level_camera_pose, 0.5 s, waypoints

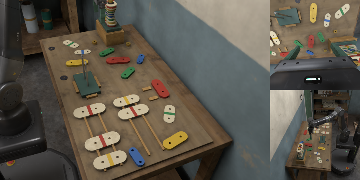R -147 554 1144, 0 100 0, -36 0 93, 110. Camera 823, 3 67 74, 100 -4 0
R463639536500600500464500593110

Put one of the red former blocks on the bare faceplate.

R468646536492600497467500594097
